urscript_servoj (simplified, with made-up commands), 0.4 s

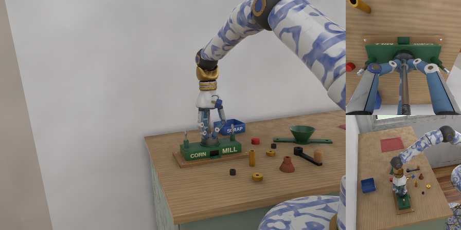R joints -5 47 6 69 -4 66 -50, 622 89 86, -3 1 -100, 48 88 0, 16, tips 0 -15 146, 14 10 147, -13 8 147. Torso joints 578. Base. Camera -213 364 369, 96 -17 -23, -19 -98 -8
servoj([-0.0885, 0.8139, 0.1081, 1.2062, -0.0650, 1.1527, -0.8762])
rq_move(227)
set_thumb([0.000, -0.015, 0.146])
set_index([0.014, 0.010, 0.147])
set_middle([-0.013, 0.008, 0.147])
set_torso([0.578])
set_base([0.000, 0.000, 0.0000])

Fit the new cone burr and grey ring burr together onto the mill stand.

servoj([-0.0897, 0.8000, 0.1076, 1.1972, -0.0625, 1.1746, -0.8679])
rq_move(206)
set_thumb([0.000, -0.023, 0.146])
set_index([0.021, 0.012, 0.147])
set_middle([-0.020, 0.012, 0.146])
set_base([0.000, 0.000, 0.0004])
